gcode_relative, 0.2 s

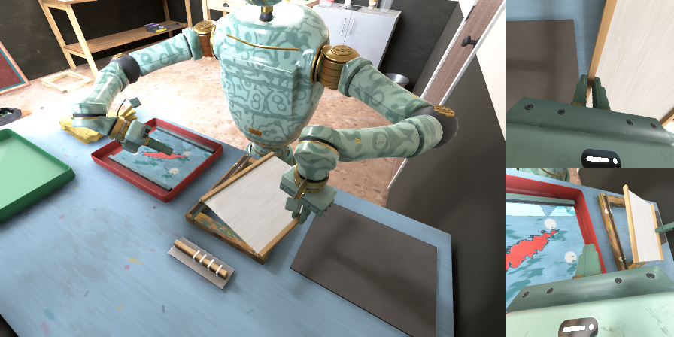R 509 -101 895, -50 59 -63, 9 76 64, 0. L 501 322 873, 0 0 -100, -25 -97 0, 11. Base. Camera 861 386 1349, -64 -35 -68, -51 86 3

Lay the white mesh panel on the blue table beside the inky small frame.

T1 G91 G1 X-8.2 Y16.8 Z4.0 A-0.1 B9.9 C-14.6 S0.0
T2 G91 G1 X-16.9 Y-29.7 Z-3.5 A0.0 B-0.1 C8.8 S0.0
